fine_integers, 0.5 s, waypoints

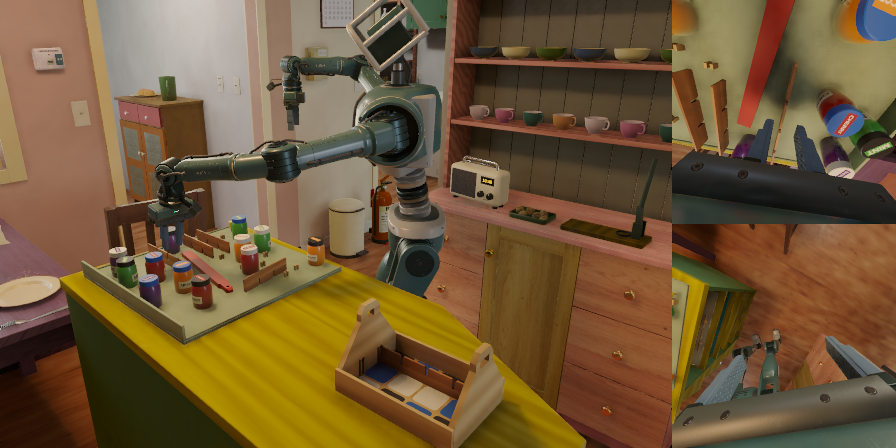R 400 -310 301, 0 0 -100, 0 -100 0, 110. L 632 325 87, 16 -13 -98, 62 78 0, 30. Base. Camera 54 1612 624, 9 -93 -34, -100 -10 -1
39958,-30992,30134,31415,3,6,11000,63220,32544,8737,9671,27863,-1012,2972,0,0,0

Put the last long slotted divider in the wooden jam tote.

39915,-30974,30131,31420,7,12,11000,63702,31945,7177,9655,27821,-977,2972,-2,-10,1
